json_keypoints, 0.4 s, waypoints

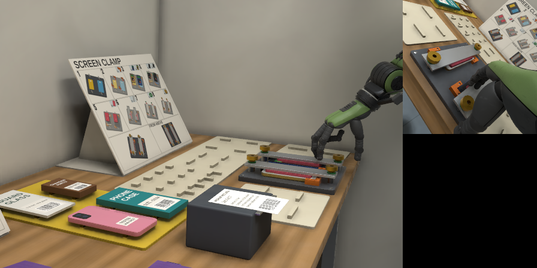R 176 -268 52, 1 -4 -100, 100 3 1, 82, tips 15 0 125, 23 96 125, 6 98 125, -10 40 66. Base. Camera 524 958 345, 0 -98 -20, -100 0 4
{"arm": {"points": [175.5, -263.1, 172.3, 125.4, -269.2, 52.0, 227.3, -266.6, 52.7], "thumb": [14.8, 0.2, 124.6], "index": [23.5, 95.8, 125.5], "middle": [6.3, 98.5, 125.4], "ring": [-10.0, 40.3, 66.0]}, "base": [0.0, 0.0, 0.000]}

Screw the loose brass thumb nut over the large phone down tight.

{"arm": {"points": [166.6, -241.7, 169.5, 143.7, -275.1, 51.7, 207.5, -256.9, 52.9], "thumb": [14.8, 19.4, 124.6], "index": [23.5, 76.5, 125.3], "middle": [6.3, 79.6, 125.4], "ring": [-10.0, 40.5, 65.9]}}
